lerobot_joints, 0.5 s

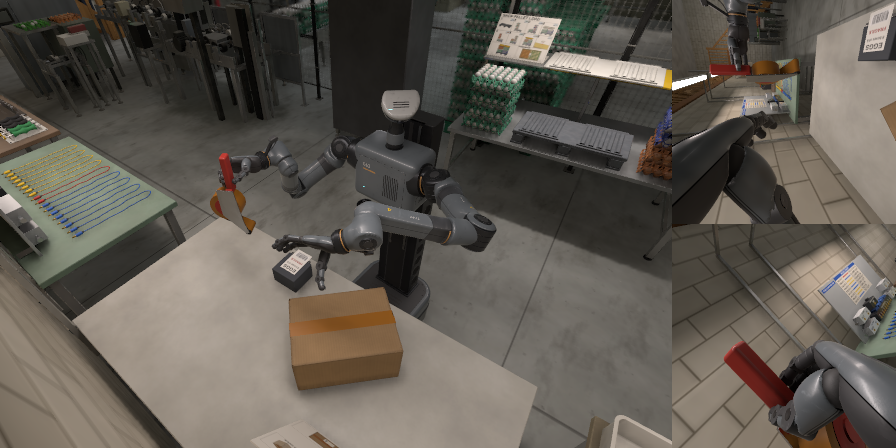R joints 30 37 -3 129 3 -69 115, 614 -251 507, 85 52 -9, 53 -83 15, 16, tips 17 31 123, 25 64 124, 6 63 125, -14 60 120. L joints 78 71 -49 97 107 -47 -68, 696 139 430, 77 -13 -62, 10 99 -8, 96, tips 17 37 106, 32 -130 106, 6 -131 107, -20 -131 104. Torso joints 619. Base. Camera 1058 629 1154, -53 -50 -68, -66 75 -4
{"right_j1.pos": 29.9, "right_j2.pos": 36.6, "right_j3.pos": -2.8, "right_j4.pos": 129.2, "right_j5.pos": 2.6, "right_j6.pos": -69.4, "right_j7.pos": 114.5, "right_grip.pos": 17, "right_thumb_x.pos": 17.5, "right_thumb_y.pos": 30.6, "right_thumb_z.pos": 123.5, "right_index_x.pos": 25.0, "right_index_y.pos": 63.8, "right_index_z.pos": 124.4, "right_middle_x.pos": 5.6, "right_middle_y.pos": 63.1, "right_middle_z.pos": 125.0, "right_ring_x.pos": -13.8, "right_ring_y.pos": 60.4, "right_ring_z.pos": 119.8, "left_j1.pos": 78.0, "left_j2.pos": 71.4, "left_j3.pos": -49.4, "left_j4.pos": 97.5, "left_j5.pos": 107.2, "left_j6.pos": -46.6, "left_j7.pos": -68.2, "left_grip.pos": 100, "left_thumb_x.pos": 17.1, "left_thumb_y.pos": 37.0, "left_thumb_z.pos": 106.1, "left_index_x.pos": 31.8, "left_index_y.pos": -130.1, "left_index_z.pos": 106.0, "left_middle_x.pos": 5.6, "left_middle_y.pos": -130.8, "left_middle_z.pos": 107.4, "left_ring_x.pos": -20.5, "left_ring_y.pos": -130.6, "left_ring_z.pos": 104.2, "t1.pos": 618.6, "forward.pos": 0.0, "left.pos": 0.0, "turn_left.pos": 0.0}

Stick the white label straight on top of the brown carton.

{"right_j1.pos": 21.6, "right_j2.pos": 41.7, "right_j3.pos": 11.1, "right_j4.pos": 120.6, "right_j5.pos": 38.8, "right_j6.pos": -50.4, "right_j7.pos": 95.7, "right_grip.pos": 1, "right_thumb_x.pos": 20.6, "right_thumb_y.pos": 57.4, "right_thumb_z.pos": 113.5, "right_index_x.pos": 24.0, "right_index_y.pos": 46.6, "right_index_z.pos": 118.4, "right_middle_x.pos": 5.6, "right_middle_y.pos": 60.5, "right_middle_z.pos": 124.0, "right_ring_x.pos": -13.8, "right_ring_y.pos": 56.8, "right_ring_z.pos": 118.4, "left_j1.pos": 78.1, "left_j2.pos": 71.4, "left_j3.pos": -49.3, "left_j4.pos": 97.6, "left_j5.pos": 107.3, "left_j6.pos": -46.7, "left_j7.pos": -68.1, "left_grip.pos": 100, "left_thumb_x.pos": 17.2, "left_thumb_y.pos": 37.4, "left_thumb_z.pos": 105.7, "left_index_x.pos": 31.6, "left_index_y.pos": -130.2, "left_index_z.pos": 105.9, "left_middle_x.pos": 5.6, "left_middle_y.pos": -130.1, "left_middle_z.pos": 108.1, "left_ring_x.pos": -20.5, "left_ring_y.pos": -130.6, "left_ring_z.pos": 104.3, "t1.pos": 618.1, "forward.pos": 0.0, "left.pos": 0.0, "turn_left.pos": 0.0}
